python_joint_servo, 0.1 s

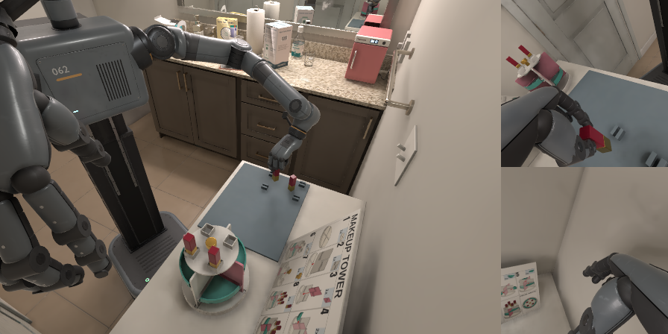R joints 103 49 -58 47 -107 94 -128, 702 -168 578, -3 23 -97, 86 -49 -14, 96, tips 17 -13 122, 29 106 123, 6 107 125, -18 107 121. L joints 21 75 -32 87 116 -74 -88, 481 403 120, 0 -1 -100, -1 100 -1, 5, tips 16 -32 123, 25 -62 125, 6 -44 64, -13 -42 57. Torso joints 769. Camera 910 -172 769, -52 52 -68, 69 72 3
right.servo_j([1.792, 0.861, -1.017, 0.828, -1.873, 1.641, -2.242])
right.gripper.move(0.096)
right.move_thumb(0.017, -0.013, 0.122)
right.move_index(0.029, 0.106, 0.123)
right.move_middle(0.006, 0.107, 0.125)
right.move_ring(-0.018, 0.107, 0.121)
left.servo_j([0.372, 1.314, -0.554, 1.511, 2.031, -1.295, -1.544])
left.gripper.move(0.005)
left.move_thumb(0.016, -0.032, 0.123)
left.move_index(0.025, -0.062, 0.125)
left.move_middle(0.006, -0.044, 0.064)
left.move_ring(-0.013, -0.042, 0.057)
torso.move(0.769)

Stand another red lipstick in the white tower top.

right.servo_j([1.795, 0.859, -1.017, 0.822, -1.874, 1.642, -2.246])
left.servo_j([0.408, 1.363, -0.579, 1.668, 2.031, -1.192, -1.347])
left.gripper.move(0.000)
left.move_thumb(0.018, -0.042, 0.121)
left.move_index(0.024, -0.053, 0.122)
left.move_middle(0.006, -0.045, 0.064)
left.move_ring(-0.013, -0.041, 0.057)
torso.move(0.767)
